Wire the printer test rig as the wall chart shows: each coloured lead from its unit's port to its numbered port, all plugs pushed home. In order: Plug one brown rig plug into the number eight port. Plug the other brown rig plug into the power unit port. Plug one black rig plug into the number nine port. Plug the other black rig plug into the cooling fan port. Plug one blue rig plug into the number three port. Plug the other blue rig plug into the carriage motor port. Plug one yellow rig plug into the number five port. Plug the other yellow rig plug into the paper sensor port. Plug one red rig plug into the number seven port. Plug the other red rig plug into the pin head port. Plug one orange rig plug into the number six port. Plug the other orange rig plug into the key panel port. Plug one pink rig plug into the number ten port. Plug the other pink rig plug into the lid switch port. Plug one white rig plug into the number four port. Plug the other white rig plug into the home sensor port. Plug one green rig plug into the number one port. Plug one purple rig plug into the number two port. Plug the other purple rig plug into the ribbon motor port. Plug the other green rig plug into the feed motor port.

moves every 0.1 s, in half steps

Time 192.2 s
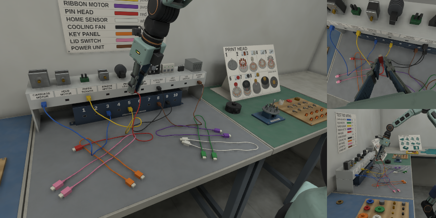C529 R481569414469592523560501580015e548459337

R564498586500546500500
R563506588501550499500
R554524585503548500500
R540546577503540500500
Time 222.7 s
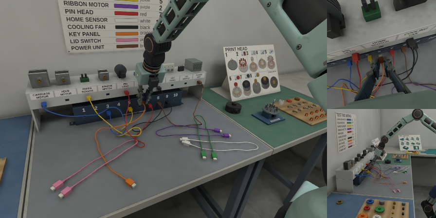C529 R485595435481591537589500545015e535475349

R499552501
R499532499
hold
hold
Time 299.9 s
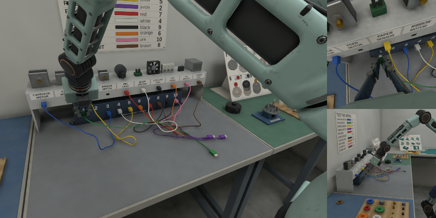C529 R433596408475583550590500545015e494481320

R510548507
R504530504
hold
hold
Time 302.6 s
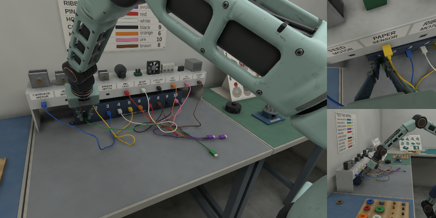C529 R431602413476584548590500545015e492490327

hold
R493504516
R497502509
R501502501
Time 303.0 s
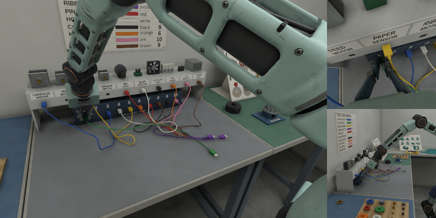C529 R431603413476584549590500545015e492489327

R503500497
R504500496
R504500496
hold
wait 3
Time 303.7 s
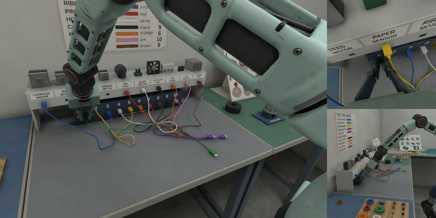C529 R431603413475583549589500545015e492489326

R504500496499500499511
hold
R504498496500500500500
hold
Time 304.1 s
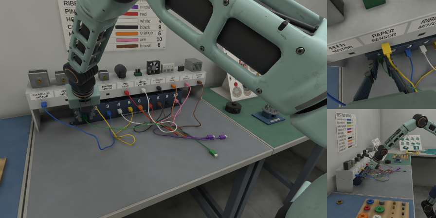C529 R431602412476584549589500545026e492488325

R501490496
R503470491
R500442483
R494416472
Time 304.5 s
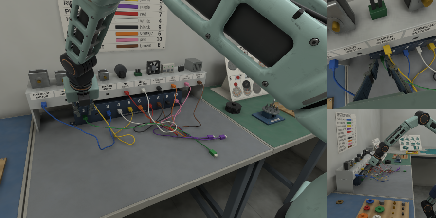C529 R431594409475583549589500545026e494483323

R506408459500506500500
R538416445499518499500
R570438445496534499500
R587460456496548499500
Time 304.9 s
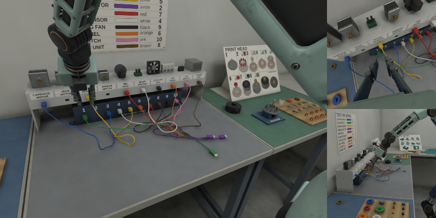C529 R442577398484584552596501528026e498469309

R596476467494556497500
R603484474494558497500
R610488484496558499500
R616494489496556499500
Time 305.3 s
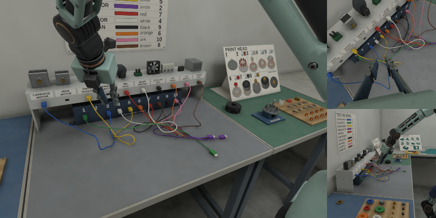C529 R464573393507586551599501486026e499464296

R616498495496554499500
R617500499494554500500
R619502503494552500500
R620504507496548499500
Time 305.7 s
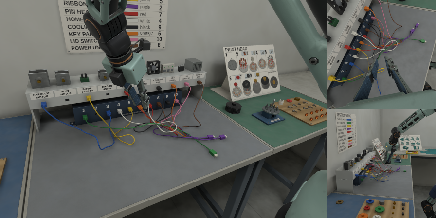C529 R490573393524588541586500449026e501462296

R620508510497546500500
R619510512496546502500
R623512516496546502500
R622514517497542503500
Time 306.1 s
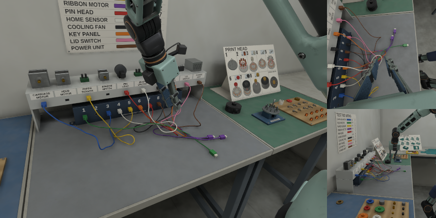C529 R517575395535589528564499423026e503462303

R619518517499540501500
R622522520499542501500
R616528523499540501500
R612532525499538504500
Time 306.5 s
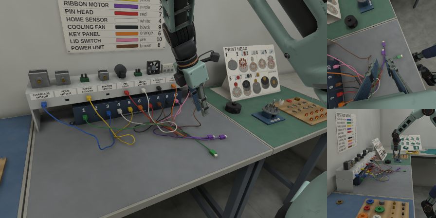C529 R543581399540590515537499407026e506465316

R599536521500534503500
R578540517499526501500
R554538513500516500500
R534536508
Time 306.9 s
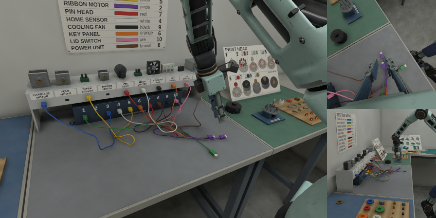C529 R559589403541591507520499402026e510471330

R511524503
R503510500500500500500
R500502500
hold
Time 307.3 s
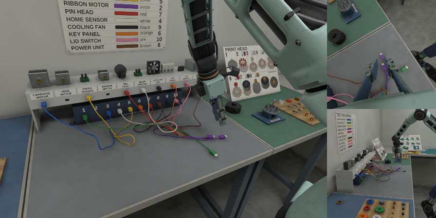C529 R560592403541591507520499402026e510473332

hold
hold
hold
R506512500500496500500
R513526498500490500500
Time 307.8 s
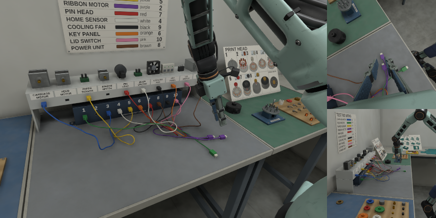C529 R560593403541591508521499402026e510473332

R517542500501484499500
R517552500501480499500
R514554500500486500500
R508550500
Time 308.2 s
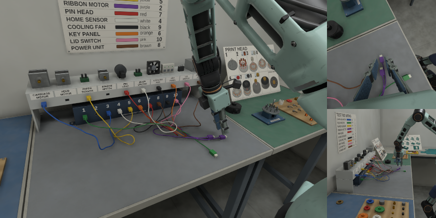C529 R564603402540591513532499405026e511477337

R503536500
R500524500
R500512500
hold
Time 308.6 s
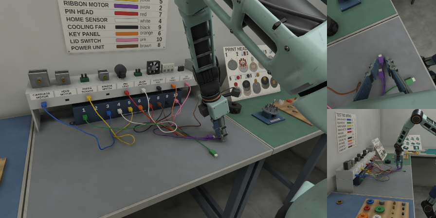C529 R564609403540591513533499406026e511480340

hold
hold
hold
R500500500500500500474
hold
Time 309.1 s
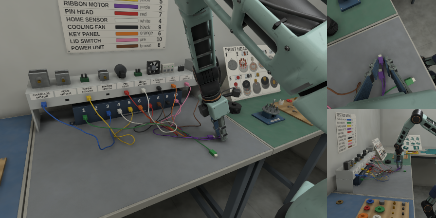C529 R564609402540591513533499406018e511480340

hold
hold
hold
hold
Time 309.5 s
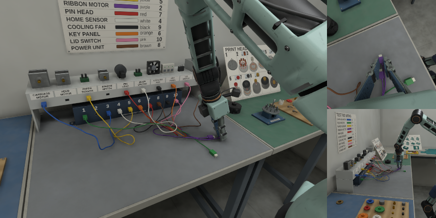C529 R564609402540591513533499406015e511480340

R499488499
R497470492
R487450476500492500500
R468434455500480500500
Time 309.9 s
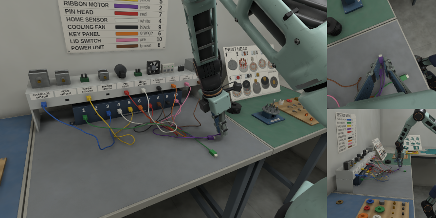C529 R562601399539591515537500407015e511475335

R448428439501472499500
R431438431500466497500
R415448432499464499500
R403454437499462499500
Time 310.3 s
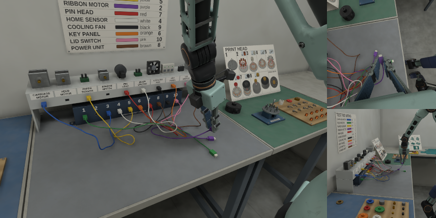C529 R546588385534591526560500420015e510460312

R397460446499462499500e511460408
R389464454499460499500e517466419
R385466464499460501500e516476432
R382468473499460501500e516482446
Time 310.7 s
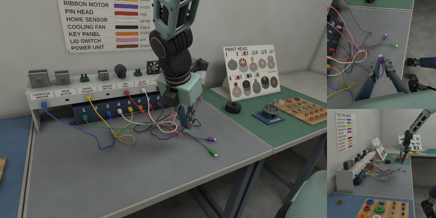C529 R521580375525591534581500442015e513453293

R381470483500458500500
R380472495500456500500
R381474508499458501500
R380476518499456501500
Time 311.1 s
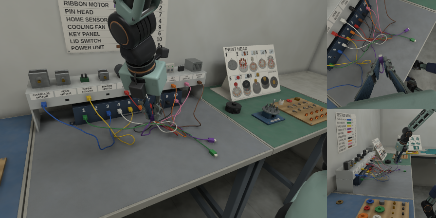C529 R495573376513591540596499471015e514451288

R385478531500456500500
R386478543500454500500
R394482556500454503500
R401486566500454503500
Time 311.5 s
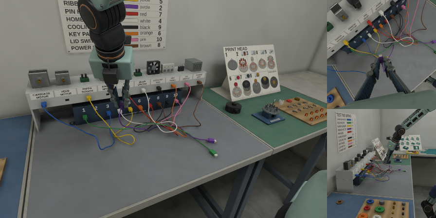C529 R471569386499591542600499505015e512454296

R407490577500454503500
R414500587500454503500
R427516591500458503500
R438536593500464503500
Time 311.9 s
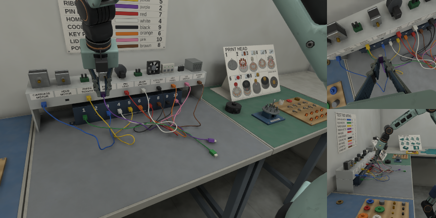C529 R452571405486591538593499537015e509462314

R454566580501474501500
R473598551
R482606522503498503500
R480596503
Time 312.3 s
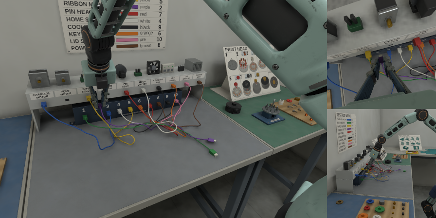C529 R446590414482591537589499545015e504477329

R484572496
R491552497
R497532500
hold
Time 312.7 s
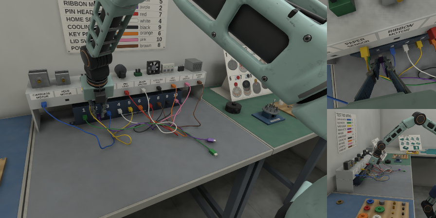C529 R444600414482591538589500545015e499484331

hold
hold
hold
hold
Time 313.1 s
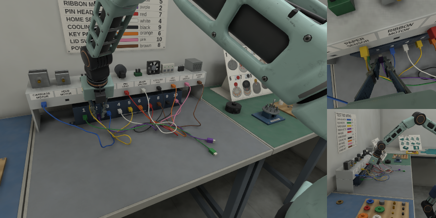C529 R444600414482591538589500545015e499484331

hold
R499502501
R496502507
R493504510
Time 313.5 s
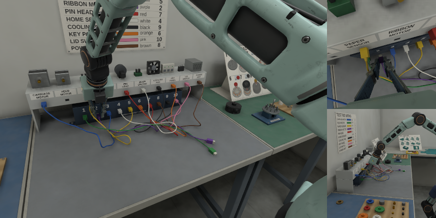C529 R443600415482591538589500545015e499485331

R493504510
R495504511
R496504510
R496506510
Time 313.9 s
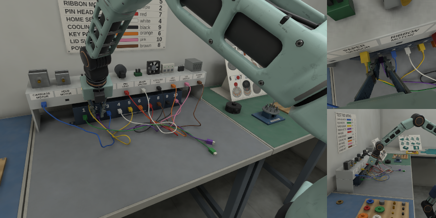C529 R442601417482591538589500545015e499487333

R495504511
R493504516
R489504520
R488504524
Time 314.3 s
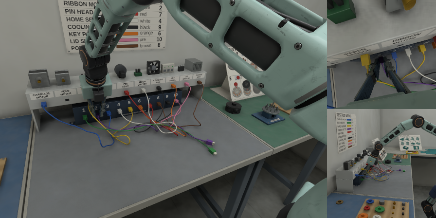C529 R441601418482591536590499545015e498489334

R489504523501498501500
hold
hold
hold
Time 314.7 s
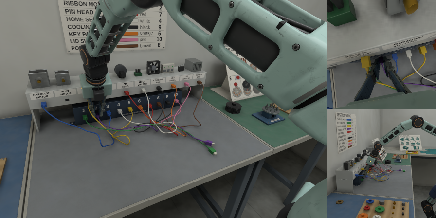C529 R441601419482592536589500545015e499490335

R497502509
R500502500
R503500497
R504500493
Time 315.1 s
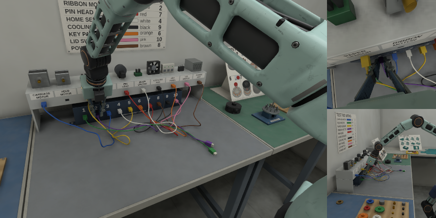C529 R441602418481591537589500546015e499489335

hold
hold
hold
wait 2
R504498493499502499511
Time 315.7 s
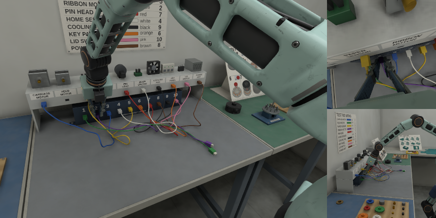C529 R441602418481591537589500545015e499488334

hold
hold
hold
R500490497
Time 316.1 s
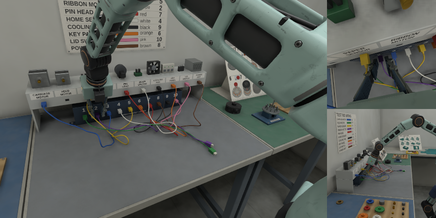C529 R442601417481591537589500545026e499488334

R503470494
R513442490
R528418488
R542410474500504500500
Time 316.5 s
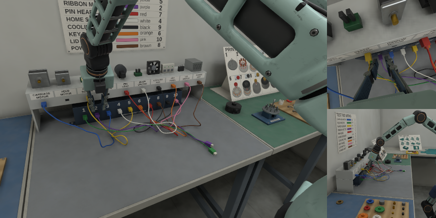C529 R445590416481591537589500545026e503479330

R551422449500514500500
R557444432499530499500
R559462435497548497500
R563476446496560499500
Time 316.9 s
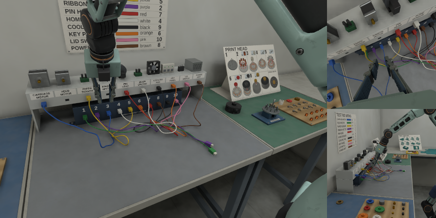C529 R457576403489591540597500525026e506464314

R567484451496568499500
R571488458497568497500
R570492467497566497500
R573494473496566499500
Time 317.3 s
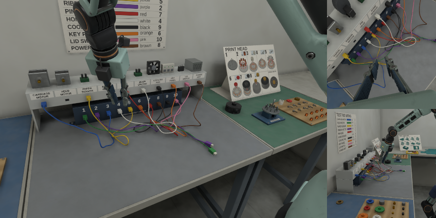C529 R472573394509592538597500476026e502462302

R576496476496568499500
R577498480497566500500
R580502486497566500500
R583504491496566502500
